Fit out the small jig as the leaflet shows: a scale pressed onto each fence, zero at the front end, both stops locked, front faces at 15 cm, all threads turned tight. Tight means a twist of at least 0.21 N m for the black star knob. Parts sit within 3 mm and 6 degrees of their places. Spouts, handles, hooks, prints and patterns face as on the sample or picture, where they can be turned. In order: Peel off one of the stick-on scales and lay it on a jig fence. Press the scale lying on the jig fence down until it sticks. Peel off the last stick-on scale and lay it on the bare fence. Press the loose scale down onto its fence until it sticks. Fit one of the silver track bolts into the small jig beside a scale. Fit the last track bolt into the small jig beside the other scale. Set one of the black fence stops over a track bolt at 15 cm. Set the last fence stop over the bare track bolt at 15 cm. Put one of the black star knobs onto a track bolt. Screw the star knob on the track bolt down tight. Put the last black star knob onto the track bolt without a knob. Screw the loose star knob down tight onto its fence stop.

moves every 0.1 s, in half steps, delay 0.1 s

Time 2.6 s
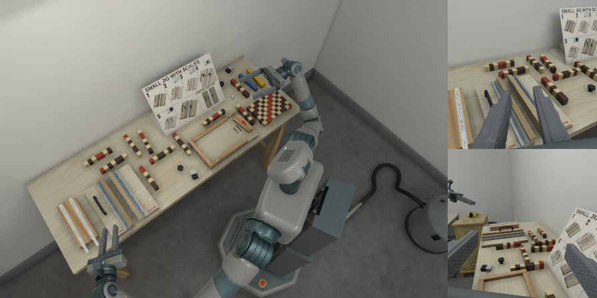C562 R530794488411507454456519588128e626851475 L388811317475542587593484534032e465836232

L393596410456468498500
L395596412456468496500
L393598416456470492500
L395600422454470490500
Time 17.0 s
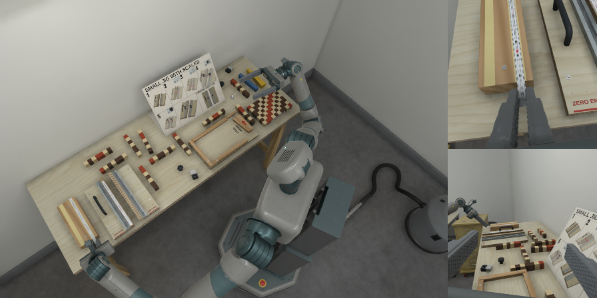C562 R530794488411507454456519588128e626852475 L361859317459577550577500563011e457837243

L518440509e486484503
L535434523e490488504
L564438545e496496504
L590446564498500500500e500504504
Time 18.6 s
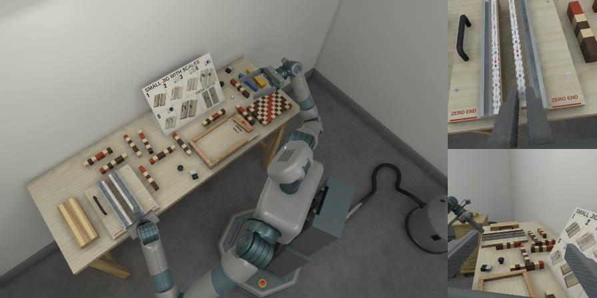C562 R530794488411507454456519588128e626852475 L405853347460578548577501564011e461848250

hold
hold
L502508498
L502518498
L502524498
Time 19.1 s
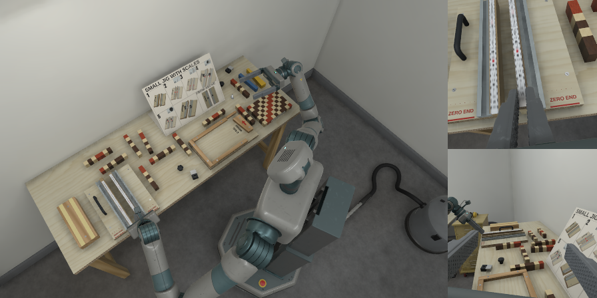C562 R530794488411507454456519588128e626852475 L405854348460578548577500564011e461848250

L500522498
L500514498
L500508498500500500513
hold
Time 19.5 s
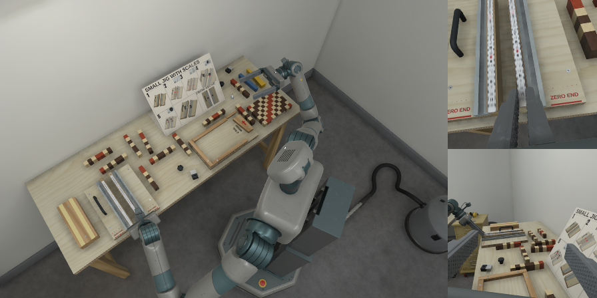C562 R530794488411507454456519588128e626852475 L405857348460578548577500564011e463849249

hold
hold
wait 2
L500482502
L494466508
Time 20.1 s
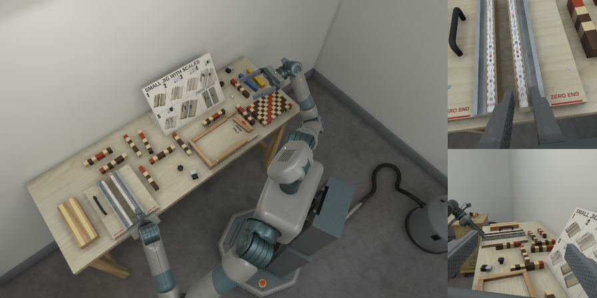C562 R530794488411507454456519588128e626852475 L405858348460578548577500564024e463849249

L477452527502500500500
L458450548
L441458570
L433468583502500502476
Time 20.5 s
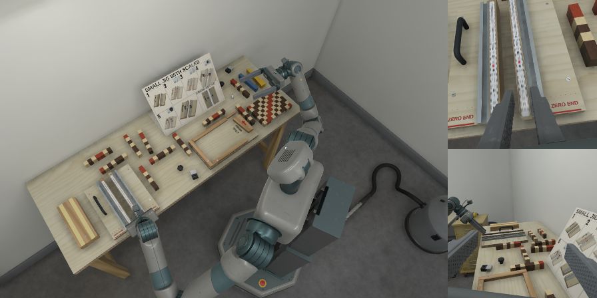C562 R530794488411507454456519588128e626852475 L401852352460578549577500564024e456847257

L426482589
L426496591
L433518583
L441536570
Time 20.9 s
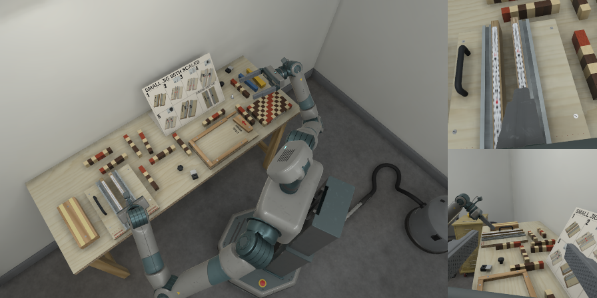C562 R530794489411507454456519588128e626852475 L390849366460577549577500564000e448845272

L460546546
L477544525502500502500
L492536508e516522511
L498528500
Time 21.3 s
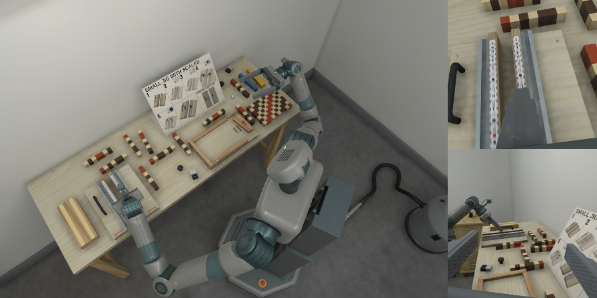C562 R530794489411507454456519588128e626852475 L384856373460577549577500564000e448847277

L500520500
L500518498
L500522498
L500524498
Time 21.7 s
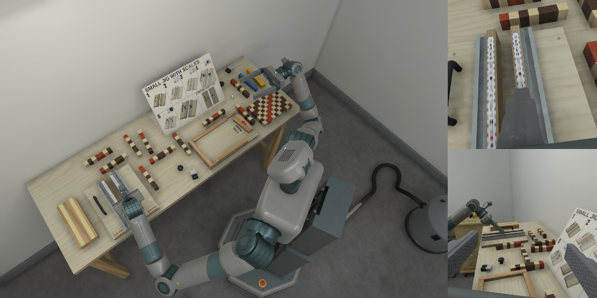C562 R530794488411507454456519588128e626851475 L384858373459576550577500563000e450849277

L500526498
hold
hold
hold
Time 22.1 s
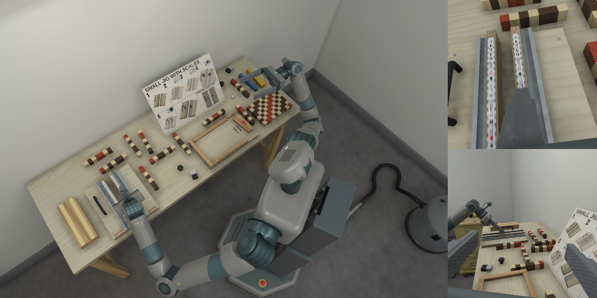C562 R530794488411507454456519588128e626851475 L384858373458575551577500563000e450849276

L500504498
L502484498496500496530
L504470494496492496500
L506458490498484498500
L513454484500472500500
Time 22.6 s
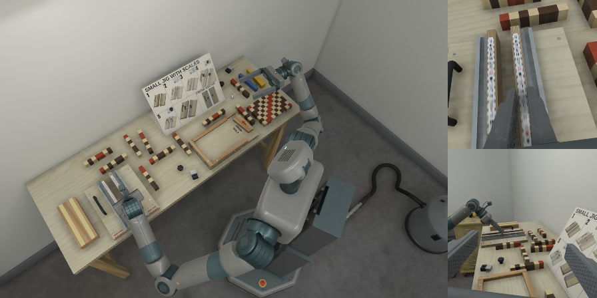C562 R529795489411507454456519588128e626852475 L383856374459577549576500565029e448848278

L517458479500462500500
L519466475500454500500
L519472473500450500500e495498524
L521474473500448500500e487488518
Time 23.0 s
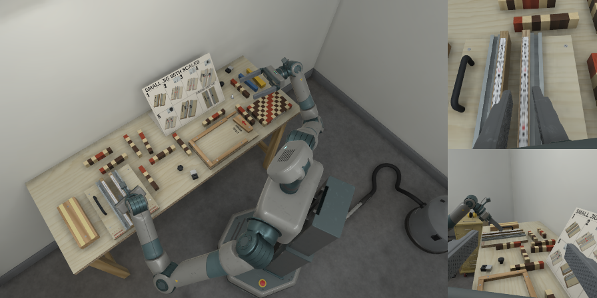C562 R530794489411507454456519588128e626851475 L386850371450577540563500578030e448848281

L523476471500450500500e480476511
L525476469500450500500e474468509
L527476467500450500500e471464513
L527478469500448500500e471464517
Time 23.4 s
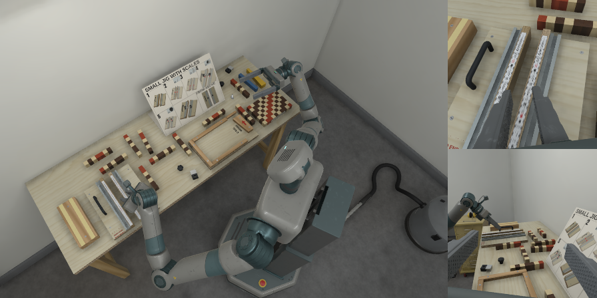C562 R530794489411507454456519588128e626852475 L389847367441577526540500592030e445844282

L529478469500448500500e469460521
L529480471500450500500e461444515
L529480471500452500500e442398494
L529480471500458500500e435368477
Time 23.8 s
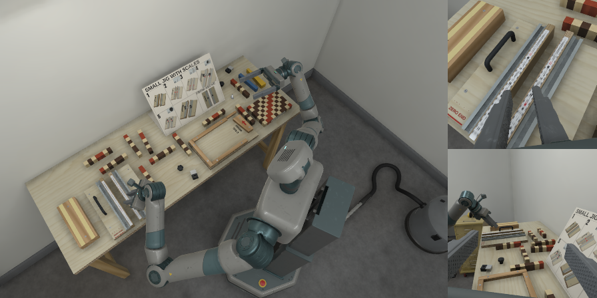C562 R530794489411507454456519588128e626852475 L393844363436577509515500599030e439836285

L527484467500464500500e437354468
L521490471500476498500e459392476
L515496479500486498500e477434483
Le490472494
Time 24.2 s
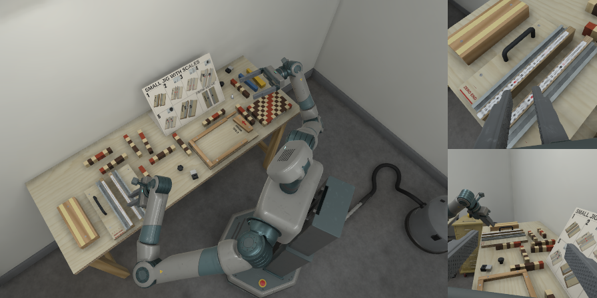C562 R530794489411507454456519588128e626852475 L397842359435576498497500600030e431818281

hold
hold
hold
hold
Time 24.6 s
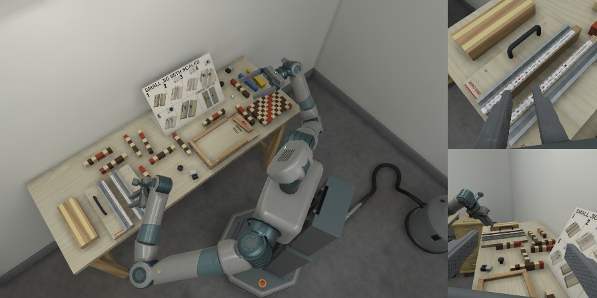C562 R530794489411507454456519588128e626852475 L398842358436577497495500600030e431816280

B500495493
B499485480
B497472463
B496461449
